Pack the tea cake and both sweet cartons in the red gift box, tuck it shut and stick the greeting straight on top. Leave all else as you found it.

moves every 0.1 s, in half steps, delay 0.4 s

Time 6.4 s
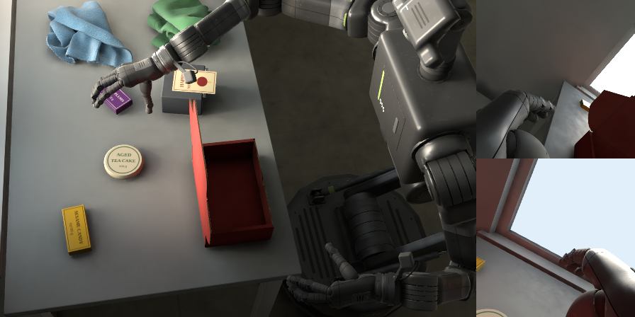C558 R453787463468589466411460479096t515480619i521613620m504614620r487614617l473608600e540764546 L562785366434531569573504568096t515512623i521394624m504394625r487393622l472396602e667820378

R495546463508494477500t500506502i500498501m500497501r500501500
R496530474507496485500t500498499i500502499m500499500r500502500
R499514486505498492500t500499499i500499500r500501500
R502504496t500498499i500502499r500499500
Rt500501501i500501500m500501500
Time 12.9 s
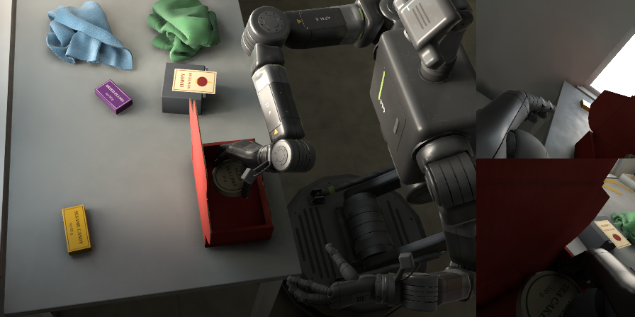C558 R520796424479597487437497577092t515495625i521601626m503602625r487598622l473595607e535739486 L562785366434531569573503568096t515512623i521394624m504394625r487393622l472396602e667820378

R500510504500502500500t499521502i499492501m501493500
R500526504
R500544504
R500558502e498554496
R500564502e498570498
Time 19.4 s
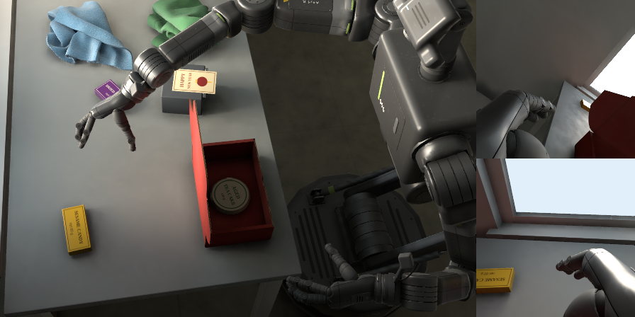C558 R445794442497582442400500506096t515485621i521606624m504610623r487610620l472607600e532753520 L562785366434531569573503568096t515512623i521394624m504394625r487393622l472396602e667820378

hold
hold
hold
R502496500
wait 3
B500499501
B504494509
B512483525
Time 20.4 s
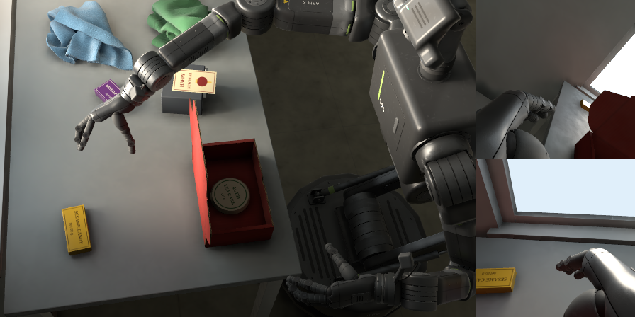C558 R445795441496582443400500507096t515485621i521606624m504610623r487610620l472607600e531751518 L562785366434531569573503568096t515512623i521394624m504394625r487393622l472396602e667820378

B521472542
B527463556
B531459563
B533457565
B530461561
B525467552
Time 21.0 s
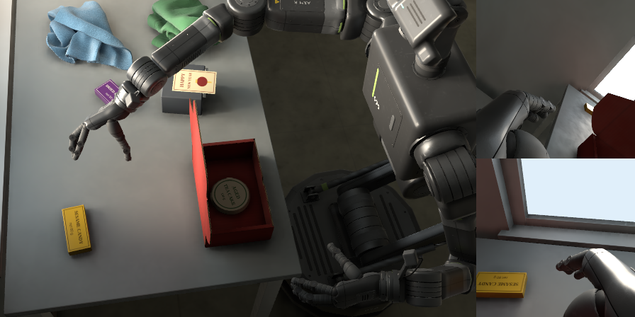C558 R442793432500582443400500499096t515485621i521606624m504610623r487610620l472607600e521751517 L564785366430531564568504573096t515512623i521394624m504394625r487393622l472396602e667820386

B519475540
B511485523
hold
hold
hold
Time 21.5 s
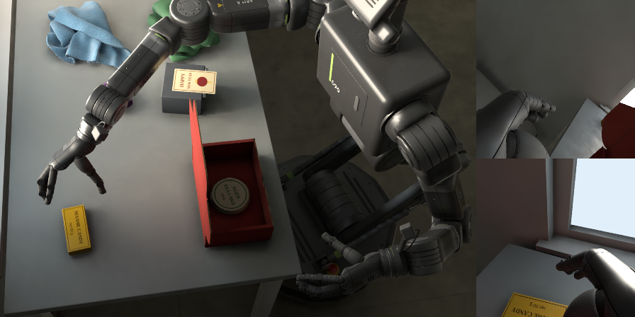C558 R430795407514582444403501477096t515485621i521606624m504610623r487610620l472607600e491751506 L565785370417532546550503587096t515512623i521394624m504394625r487393622l472396602e662820412

hold
hold
hold
hold
hold
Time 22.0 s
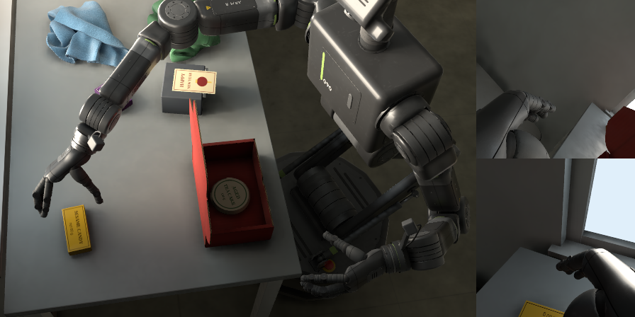C558 R430794401516582445404500473096t515485621i521606624m504610623r487610620l472607600e485751503 L566785370415531543546504589096t515512623i521394624m504394625r487393622l472396602e660820417

hold
Rm501499500
Rt500501501i501502499m501499501r500482502l501494503
Rt500502502i502500500m502498502r501449491l503466507
Rt500503502i503500500m502497502r502434461l507438489
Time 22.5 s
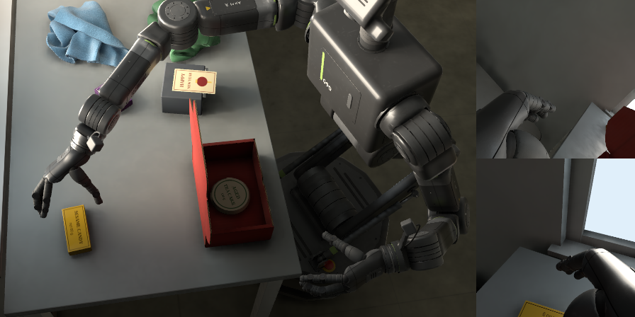C558 R430794401516582445404500473096t515485621i521606624m504610623r487610620l472607600e485751503 L566785370415531543546503589096t515512623i521394624m504394625r487393622l472396602e660820417

Rr503454451l506443464
Rr501483462l502468458
Rm500499500l502493471
Ri500503499r500499493
R500498502t500502501i500499500m500497500r500500495l501501495
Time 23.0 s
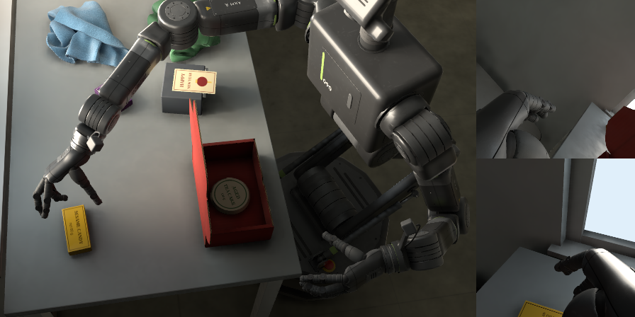C558 R430794401516582445404500473096t515487623i523603625m506608625r489546596l477556599e485751503 L566785370415531543546503589096t515512623i521394624m504394625r487393622l472396602e660820417

R500508504t500507501i500493500m500492500
R498520504t500511501i500489500m500488500
R496538506t500513501m500488500
R493546507t500503501i500503500m500499500
R494544505t500509501i500498501m500496500r500501498l500500499
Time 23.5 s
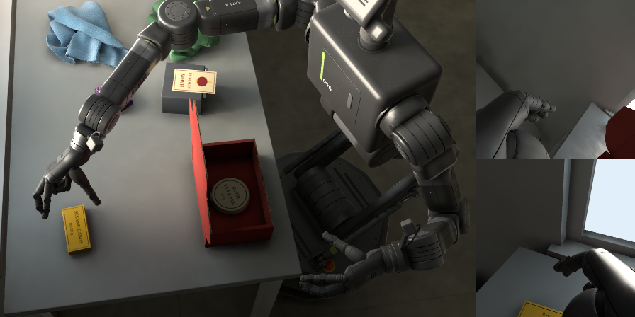C558 R430795401516582445404500473096t515489623i524601626m506605625r490540567l479539560e485751503 L566785370415531543546503589096t515512623i521394624m504394625r487393622l472396602e660820417

R494532505t500503500i500496500m500496500r500501500l500499500
R498516504t500501499i500498499l500500501
Rt500500499i500499499r500500501l500500501
Rt500502500m500498500
Rt500512500i500494500m500493499r500500497l501500498
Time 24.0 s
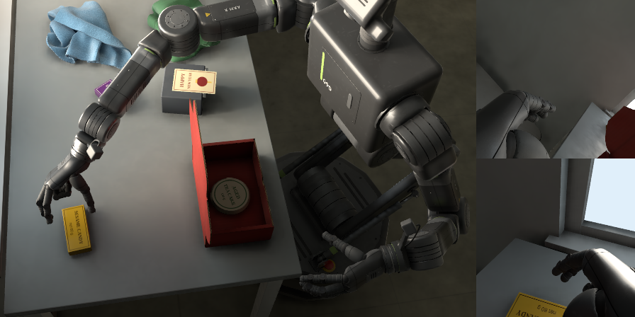C558 R428804402516582445404500473075t515503625i524593626m506593625r490540566l479539559e486757502 L566785370415531543546503589096t515512623i521394624m504394625r487393622l472396602e660820417

Rt500501500i500498500m500499500r500500499l501500500
R502504498t500497500m500502500
R505520490r500500501l500500501
R507536487500500502500
R505548490
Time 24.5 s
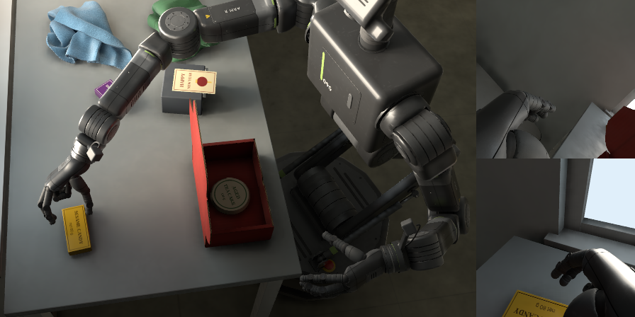C558 R428806402516582445404500473062t515510625i524588625m506586625r490540565l479539559e486758502 L566785370415531543546503589096t515512623i521394624m504394625r487393622l472396602e660820417

R502546496t500503500i500495500m500495500
R502536500
R502522502i500495500m500495500
Rt500503500
R500502502
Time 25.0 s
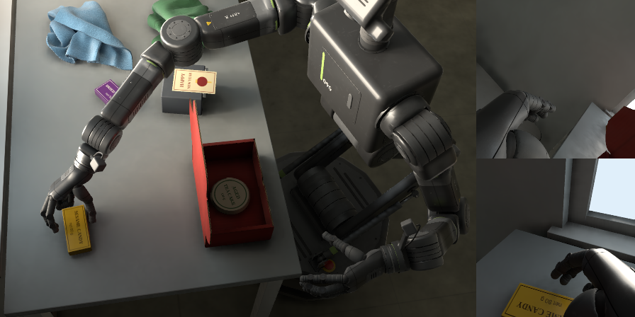C558 R429813400515582445404500473070t515504625i524589625m506589625r490540566l479539560e488762499 L566785370415531543546503589096t515512623i521394624m504394625r487393622l472396602e660820417

Rt500503500m500499500
Ri500497500m500498500l500500499
Rt500508500i500494500m500495500r500500498l500500498
Rt501513499i500492500m500492499r500500497l501500497
Rt501514498i499492499m500492498r500500497l501501497
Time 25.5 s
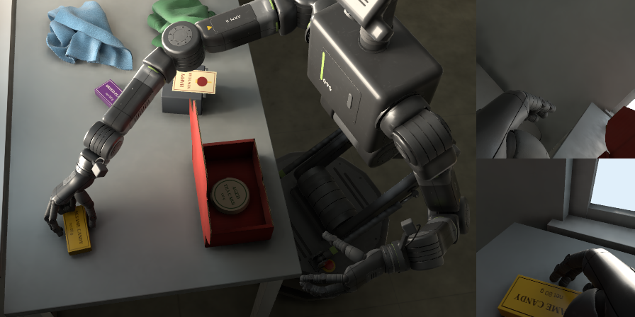C558 R429818400515582445404499473059t515509625i524583625m506583625r490540566l479539560e489765497 L566785370415531543546504589096t515512623i521394624m504394625r487393622l472396602e660820417

Rt500514498i499491499m500492499r500500497
Ri499491499m500492499r500500497l501501498
Rt500514498l500500498
Ri500492499r500500497l500500498
Rl500500498
hold
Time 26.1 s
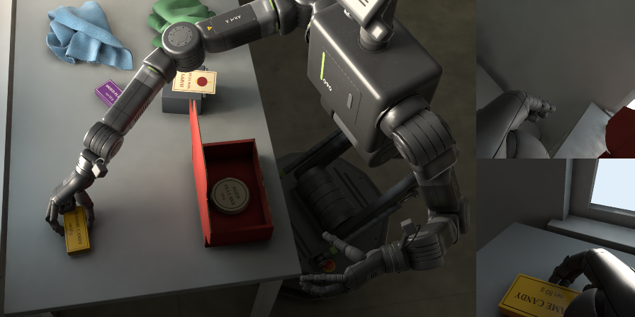C558 R429818400515582445404499473047t515515624i523577625m506577625r490540562l479540556e489765497 L566785370415531543546503589096t515512623i521394624m504394625r487393622l472396602e660820417

Rr500501498l500501498
R502496502
R502488502
R502478502r500501498l500501499e496482506
R500464502
R502458502
R502460502
R500470502
